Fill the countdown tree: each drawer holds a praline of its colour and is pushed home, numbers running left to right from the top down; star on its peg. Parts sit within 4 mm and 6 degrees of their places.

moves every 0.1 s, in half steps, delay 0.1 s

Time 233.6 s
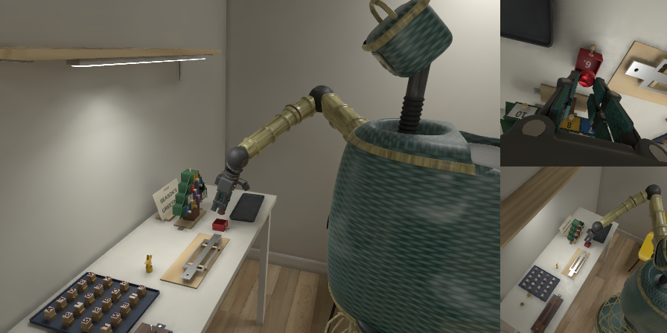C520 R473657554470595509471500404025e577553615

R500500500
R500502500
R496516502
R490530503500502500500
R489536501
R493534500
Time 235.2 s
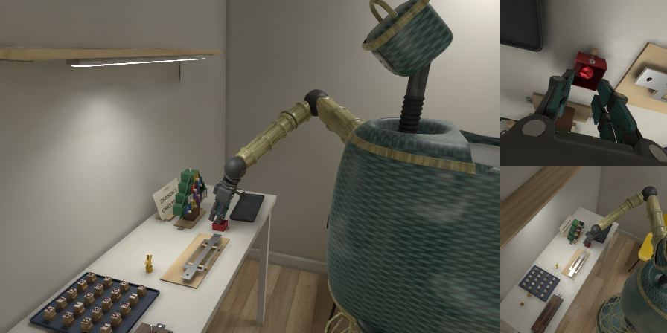C520 R471668555470595509470500405057e572558615

R500498500
hold
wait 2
R520510493
R540522488
R545526487
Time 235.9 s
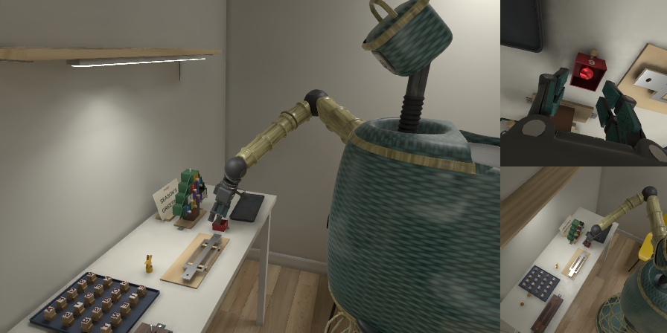C520 R475670553470595509470500405057e574559615

R541524486
R531520489501498498500
R523514493
R515508494
R511504496500500500500e506512502
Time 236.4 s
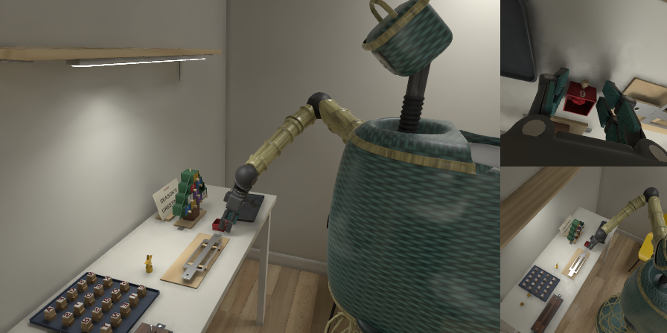C520 R483675551471595509471500404057e577561617

R504502498
hold
hold
R498500499500500500485
hold
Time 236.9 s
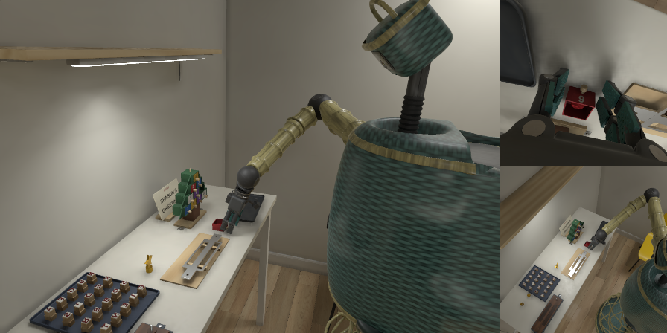C520 R484675551471595509471500404057e578563617

hold
R501498498
hold
hold
hold
R498480499
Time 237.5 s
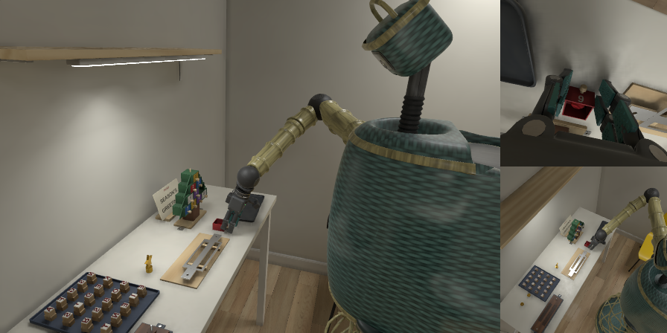C520 R484675551471595509471500404046e578563617

R500456500
R499432504
R496416512e537468501
R489412527e544472501
R483420542
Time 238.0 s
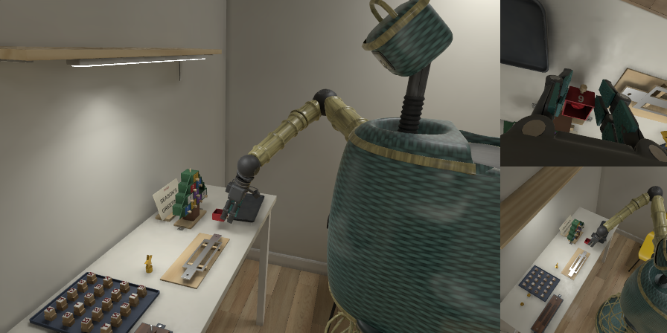C520 R483659553470595509471500404046e586555617

R473440555
R466464557
R465482546
R468490528
R475494513
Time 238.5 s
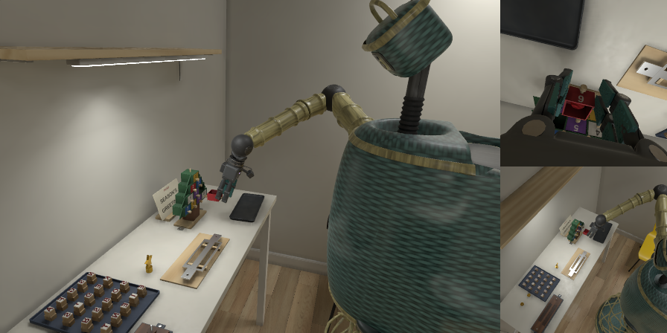C520 R474647567471595509471500404046e590552617

R482498507e490502500
R488500503e490506500
R492500504
hold
hold
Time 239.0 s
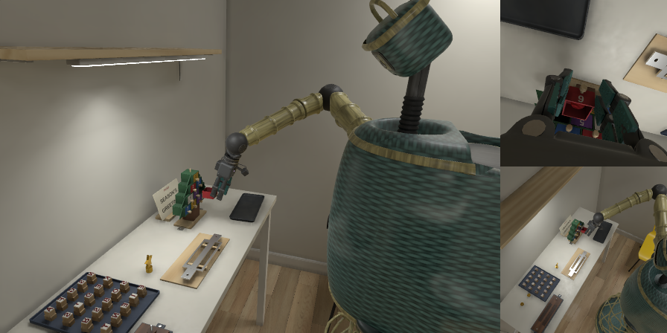C520 R471647568471595509471500404046e588552617

R500498497
hold
hold
hold
R503500512
R504502528
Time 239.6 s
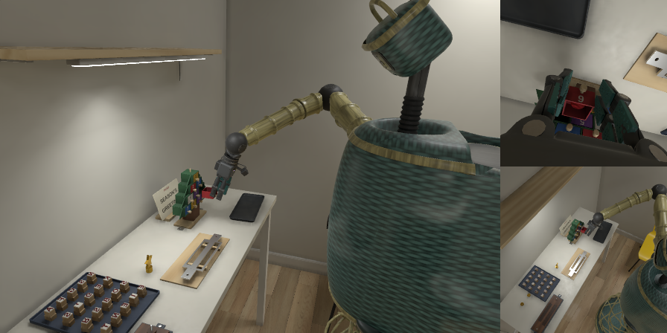C520 R471647568471595509471500404046e588552617

R502502534500502503500
R497500533
R489498524
R480498513
R479500504
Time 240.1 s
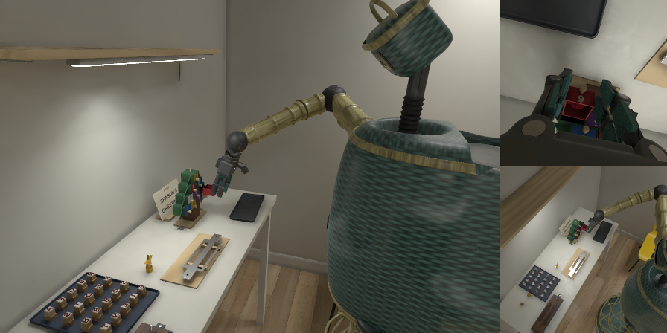C520 R469647577470595509470500405046e590553617

R483500502
R489498501
R493498502
hold
R498500499
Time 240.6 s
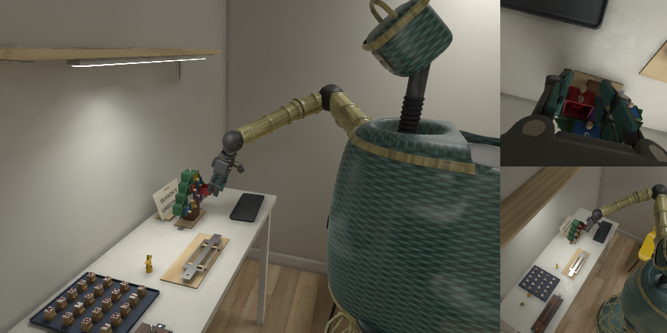C520 R466647578470595509470500405046e588552617

hold
hold
R490498503e493506500
R479500504
R475502506
R478498506
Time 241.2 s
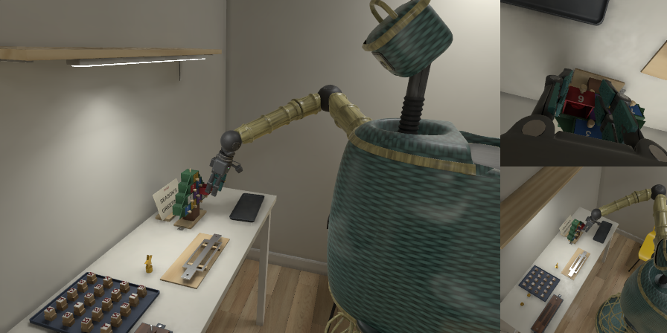C520 R463648578470595509470500405046e584552616

R485498503
R489498501
hold
R497500500500500500510
R500500500500500500509
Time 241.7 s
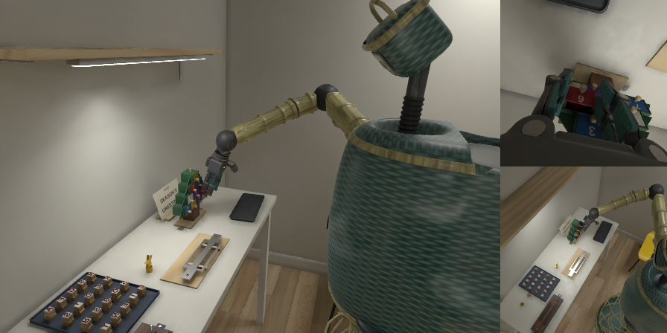C520 R460648579470595509470500405051e582552616

hold
hold
R502500497
R516508492
R529516489
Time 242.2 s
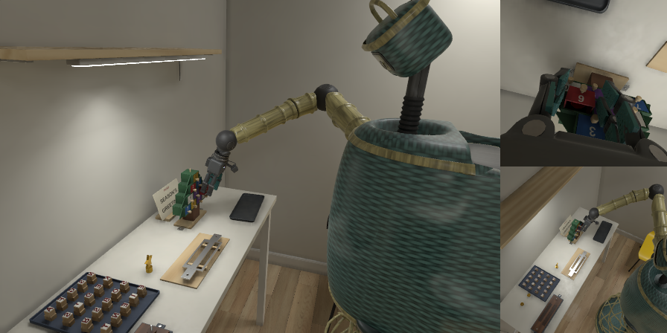C520 R461648579470595509470500405056e583552616

R533518490
R527514491500498497500e520512507
R513506493
R504502495500500500500
hold
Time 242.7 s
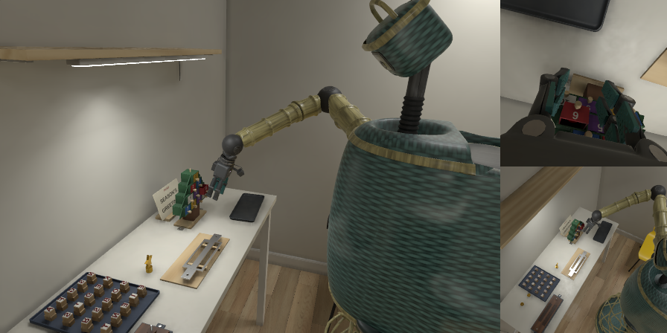C520 R467651577470595509471500404056e587554617

R502500501500500500460
R500500500500500500460
R500500500500500500460
R500498497500500500472
hold
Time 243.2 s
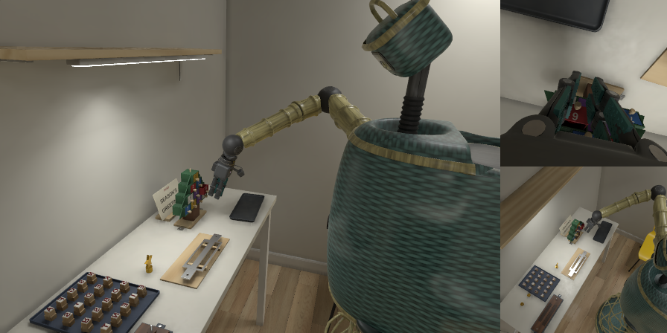C520 R467652577470595509471500404009e587554617

hold
R497500500
R488500503
R478500506
R475500506
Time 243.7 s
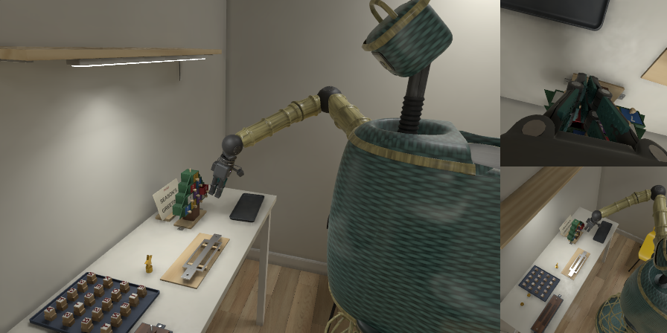C520 R465652578470595509471500404004e585554616

R478500506
R485498503
R492498501
R494498501
hold
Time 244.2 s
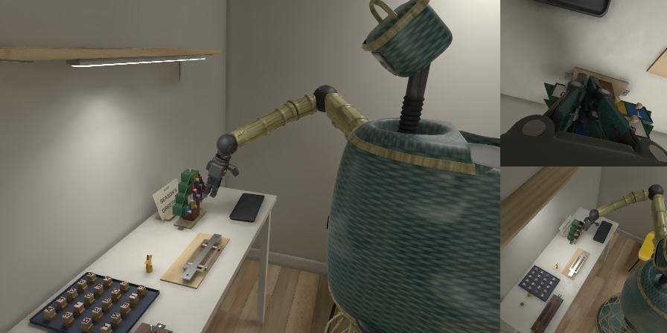C520 R461652579470595509471500404003e582553616

hold
hold
R517498488500502500500
R535498471501506498500e519500505
R535500438500518497500e488496496
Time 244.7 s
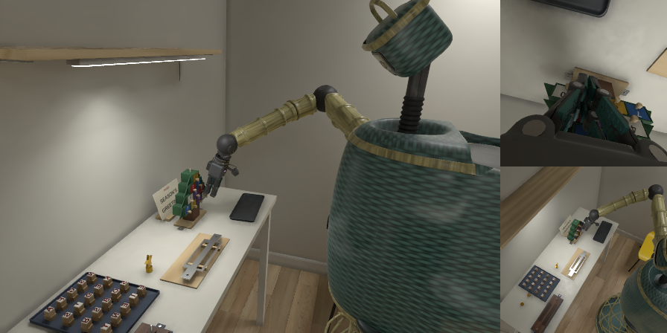C520 R463652577471595509469500405004e583553616

R517502409498532496528e451480485
R492502393498538493500e412470470
R476502390496542492500e391472459
R466500393495542494500e384476451
R459502395495544496500e382482444
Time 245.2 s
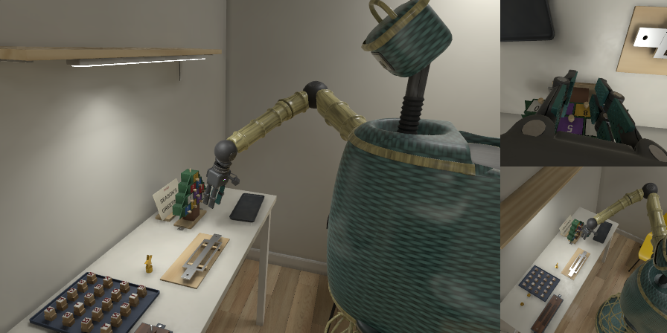C520 R462652550480597516438500422032e560547607

R454502396494544495500e384486438
R450502398494542495500e390492436
R450502398494542495500e396498432
R446502400492542497500e402502430
R443502403494542498500e408504426
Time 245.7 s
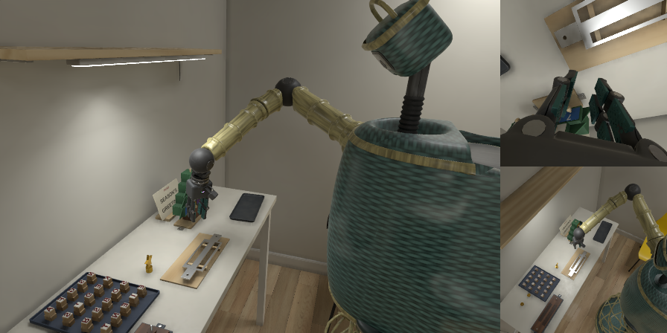C520 R450653525491598517414501450032e530545589

R438500404493544500500e415510427
R440502408493544500500e422516430
R437502411493542500500e428516429
R437506414492540501500e434518429
R439508418492538501500e440520431
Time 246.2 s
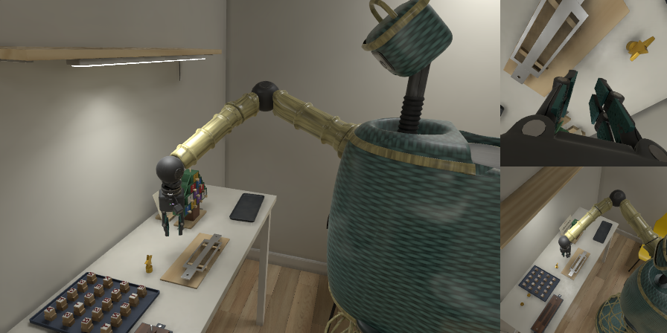C520 R431654497500599512400501493032e508549569

R452510435494532501500e455522447
R465512453496524502500
R479514471496514502500
R488514483499506502500
R495512494499502502500
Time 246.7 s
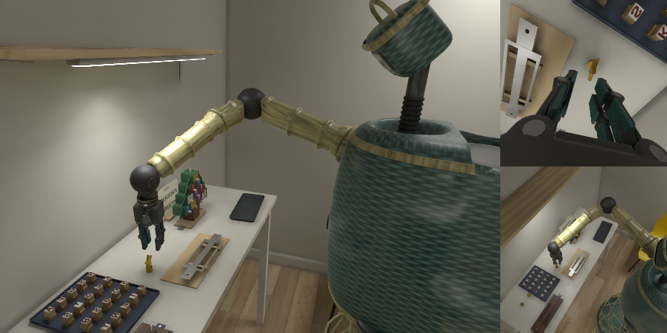C520 R423657486502600509401501512032e500553558

R498508499
R500504500
R500502500
hold
hold
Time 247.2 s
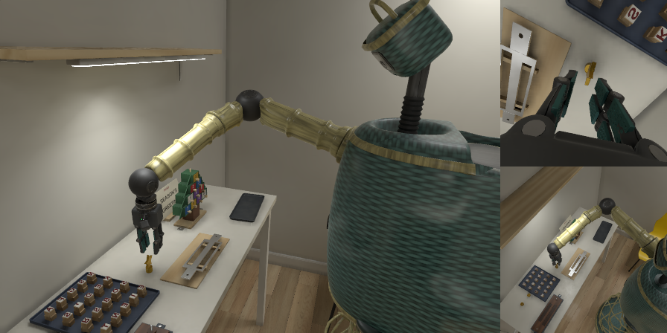C520 R422658485501600509401500513032e499554558

R494518501500502500500e494516498
R489536501e489528494
R490546500e489530494
R496542499e492524497
R500530500
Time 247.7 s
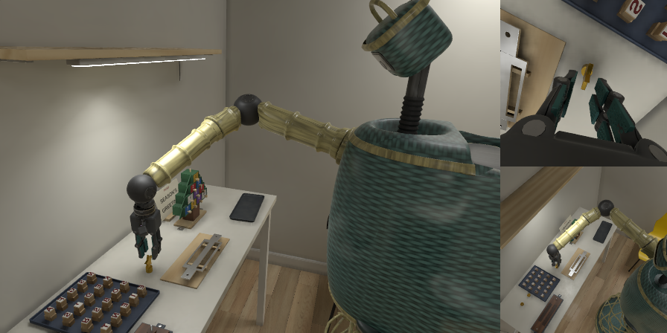C520 R420666485502600508401501514032e497560557

R502520501
R500514500
R500510500
hold
hold
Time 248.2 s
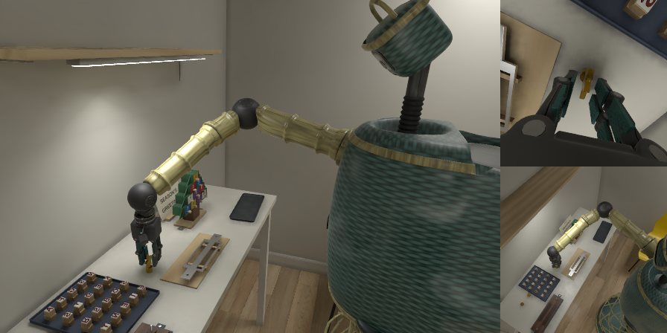C520 R421671485501600509401500514032e497561556

R501500498500500500468
hold
R498500499
hold
R500498500
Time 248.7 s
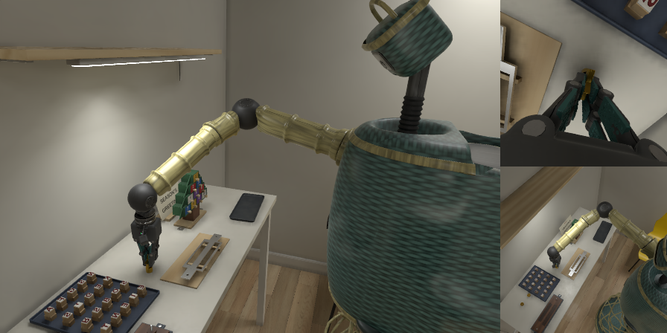C520 R420671485501600509401500514007e497561556

hold
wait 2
R500478500
R502454504e510476507
R507428518e521464521
R509416535500502500500e533454533
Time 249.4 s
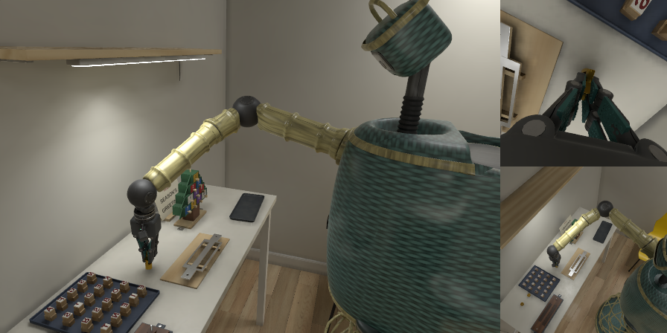C520 R421664486501600509401500513007e499556558

R513414553500504500500e541452542
R516420568e547454547
R519428577501504498500e553464553
R519434583501506498500e556470556
R521442587e557474554
